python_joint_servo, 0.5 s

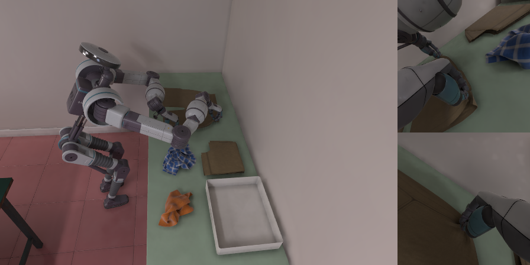R joints 105 39 -78 92 41 -78 72, 887 -176 26, 0 0 -100, 96 -30 0, 0, tips 22 56 149, 30 68 153, 6 69 153. L joints 100 15 -85 126 34 -99 84, 522 -181 33, -1 0 -100, -95 30 1, 0, tips 23 -51 151, 31 -67 154, 6 -64 152. Torso joints 347. Base. Camera 30 -1538 1371, 34 64 -69, 91 -42 6
right.servo_j([1.838, 0.680, -1.362, 1.602, 0.720, -1.359, 1.257])
right.gripper.move(0.000)
right.move_thumb(0.022, 0.056, 0.149)
right.move_index(0.030, 0.068, 0.153)
right.move_middle(0.006, 0.069, 0.153)
left.servo_j([1.746, 0.257, -1.489, 2.193, 0.595, -1.736, 1.460])
left.gripper.move(0.000)
left.move_thumb(0.023, -0.051, 0.151)
left.move_index(0.031, -0.067, 0.154)
left.move_middle(0.006, -0.064, 0.152)
torso.move(0.347)
base.move(0.000, 0.000, 0.000)

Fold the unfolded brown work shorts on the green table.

right.servo_j([1.881, 0.645, -1.347, 1.592, 0.753, -1.417, 1.242])
right.move_thumb(0.024, 0.069, 0.144)
right.move_index(0.029, 0.056, 0.148)
right.move_middle(0.007, 0.064, 0.151)
left.servo_j([1.811, 0.311, -1.397, 2.251, 0.712, -1.775, 1.430])
left.move_thumb(0.024, -0.069, 0.144)
left.move_index(0.029, -0.053, 0.148)
left.move_middle(0.006, -0.059, 0.151)
